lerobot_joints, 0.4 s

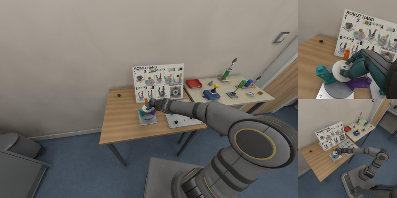R joints 52 19 83 126 117 -9 -91, 442 245 115, -2 51 -86, 100 6 1, 9, tips 14 27 104, 13 58 105, 5 38 54. Torso joints 470. Base. Head 9 46. Camera 19 171 635, 69 11 -72, 15 -99 0
{"j1.pos": 51.8, "j2.pos": 18.6, "j3.pos": 82.6, "j4.pos": 126.4, "j5.pos": 116.7, "j6.pos": -8.6, "j7.pos": -90.8, "grip.pos": 11, "thumb_x.pos": 14.0, "thumb_y.pos": 26.5, "thumb_z.pos": 104.4, "index_x.pos": 12.8, "index_y.pos": 57.8, "index_z.pos": 105.3, "middle_x.pos": 5.5, "middle_y.pos": 37.6, "middle_z.pos": 53.7, "t1.pos": 469.6, "forward.pos": 0.0, "left.pos": 0.0, "turn_left.pos": 0.0, "pan.pos": 8.9, "tilt.pos": 45.7}

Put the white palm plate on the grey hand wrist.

{"j1.pos": 42.9, "j2.pos": 15.2, "j3.pos": 72.1, "j4.pos": 127.0, "j5.pos": 114.1, "j6.pos": -4.2, "j7.pos": -86.2, "grip.pos": 0, "thumb_x.pos": 14.8, "thumb_y.pos": 33.0, "thumb_z.pos": 102.7, "index_x.pos": 13.6, "index_y.pos": 51.2, "index_z.pos": 104.1, "middle_x.pos": 5.5, "middle_y.pos": 37.6, "middle_z.pos": 53.8, "t1.pos": 469.6, "forward.pos": -0.1, "left.pos": 0.2, "turn_left.pos": 0.0, "pan.pos": 8.9, "tilt.pos": 45.7}
